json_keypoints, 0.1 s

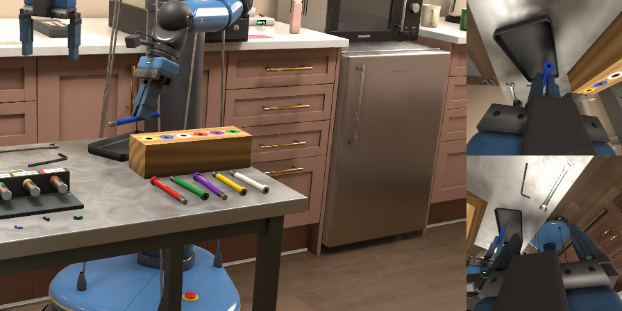R 562 -46 207, 0 0 -100, 0 -100 0, 94. L 495 133 82, 42 -16 -89, 62 76 16, 11. Camera 2024 706 489, -93 -22 -29, -25 97 6
{"right": {"points": [561.6, -46.3, 326.9, 561.5, 10.6, 206.9, 561.6, -103.4, 207.0]}, "left": {"points": [444.3, 152.2, 189.6, 504.5, 144.9, 84.9, 485.4, 121.5, 80.0]}}

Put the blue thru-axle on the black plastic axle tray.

{"right": {"points": [561.6, -46.4, 326.9, 561.6, 10.6, 206.9, 561.7, -103.4, 206.9]}, "left": {"points": [438.7, 150.9, 173.3, 494.4, 135.0, 67.7, 483.5, 118.3, 66.4]}}
